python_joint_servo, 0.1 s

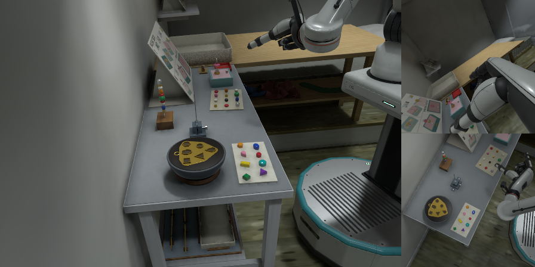R joints -13 16 120 -101 118 172, 488 -182 275, 39 -83 -40, -88 -47 11, 97, tips 21 -16 175, 22 143 178, 9 62 112, -15 57 97, -31 54 93. Torso joints 481. Base. Camera 1032 698 540, -25 -80 -54, -94 34 -7
arm.servo_j([-0.222, 0.288, 2.096, -1.764, 2.058, 3.001])
arm.gripper.move(0.097)
arm.move_thumb(0.021, -0.016, 0.175)
arm.move_index(0.022, 0.143, 0.178)
arm.move_middle(0.009, 0.062, 0.112)
arm.move_ring(-0.015, 0.057, 0.097)
arm.move_little(-0.031, 0.054, 0.093)
torso.move(0.481)
base.move(0.000, 0.000, 0.000)

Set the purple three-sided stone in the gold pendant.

arm.servo_j([-0.222, 0.288, 2.096, -1.765, 2.058, 3.001])
arm.move_thumb(0.021, -0.015, 0.175)
arm.move_index(0.022, 0.144, 0.178)
arm.move_middle(0.008, 0.061, 0.106)
arm.move_ring(-0.014, 0.057, 0.094)
arm.move_little(-0.030, 0.055, 0.086)
